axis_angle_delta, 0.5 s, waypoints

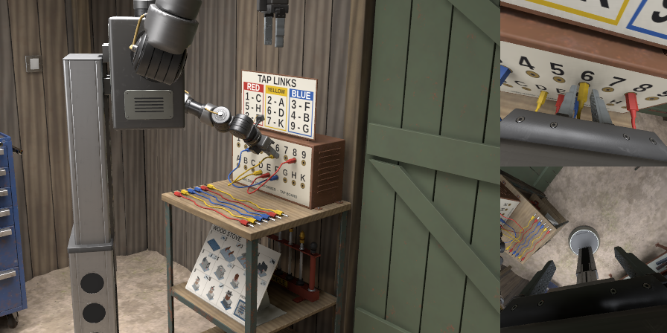R 381 -77 1443, 0 0 -100, 0 -100 0, 110. L 542 524 984, 69 38 -62, 48 -88 -1, 26. Base. Camera 2 -1576 1510, 20 94 -26, 98 -21 2

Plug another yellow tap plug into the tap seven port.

right position: -0.2 -0.1 0.1; rotation: 0.55 -0.83 0.09 0.1
left position: -3.4 -2.1 3.1; rotation: 0.36 -0.93 0.06 1.4
base: -0.1 0.0 0.0
